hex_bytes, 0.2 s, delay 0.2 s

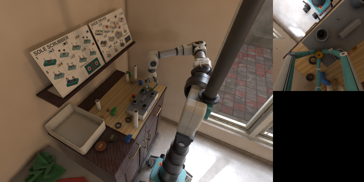R 121 928 984, 0 100 0, -98 0 20, 25, tips 0 -18 199, 18 10 200, -16 9 200. Base. Camera 1019, 0 69 72, 100 0 0

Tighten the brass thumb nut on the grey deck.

8008008008077F9B91F3A8008008007FD7F07F78087F47FD800800800
